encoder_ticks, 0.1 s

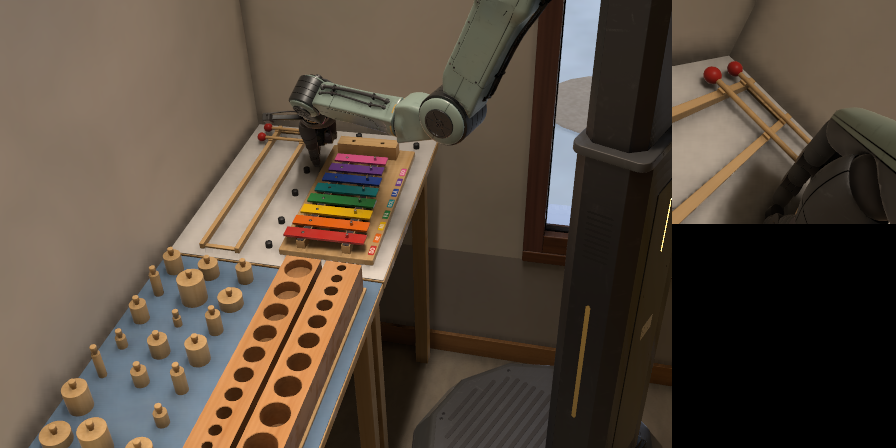R joints -3 15 72 -34 -69 66, 652 -68 765, 1 -2 -100, 57 -82 2, 2, tips 19 41 149, 21 70 150, 8 53 86, -14 49 76. Torso joints 711. Base. Camera -510 1148 1814, 54 -59 -60, -77 -63 -8
2013,2224,2870,1657,1262,2794,2,19,41,149,21,70,150,8,53,86,-14,49,76,711,0,0,2048

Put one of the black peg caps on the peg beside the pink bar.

2014,2217,2917,1665,1229,2770,0,19,44,148,22,68,149,8,53,86,-14,48,76,711,0,0,2048
